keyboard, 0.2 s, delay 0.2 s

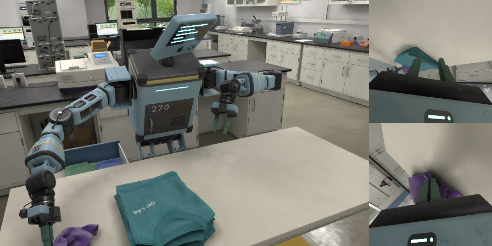R -444 683 699, 29 67 -68, 12 68 72, 4. L 144 525 1209, -27 82 -50, 88 1 -47, 40. Base. Camera 1516, -1 37 93, 100 3 0

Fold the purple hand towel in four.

R> d1 r28 w9 i2 e2 l1 x2
